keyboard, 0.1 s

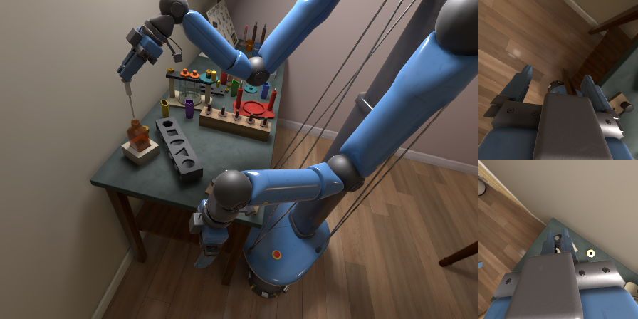R -275 351 633, -58 72 -38, -55 0 83, 13. L -15 574 254, -25 97 -6, -22 0 98, 94. Base. Camera 1439, 11 71 69, 99 -15 0

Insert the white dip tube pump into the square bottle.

R> f4 x13
